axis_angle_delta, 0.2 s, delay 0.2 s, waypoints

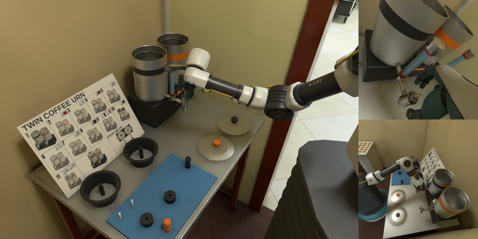R 477 -537 203, 0 0 -100, 35 -94 0, 52, tips 15 13 125, 23 80 126, 6 80 125, -10 41 65, -21 39 59. Base. Camera 390 397 833, 9 -76 -64, -99 -12 1

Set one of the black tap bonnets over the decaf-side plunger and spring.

position: 0.0 0.0 2.0; gripper: 5.1; thumb: 0.0 0.0 0.0; index: 0.0 0.0 0.0; ring: 0.0 0.0 0.0; little: 0.0 0.0 0.0
base: 0.0 0.0 0.0
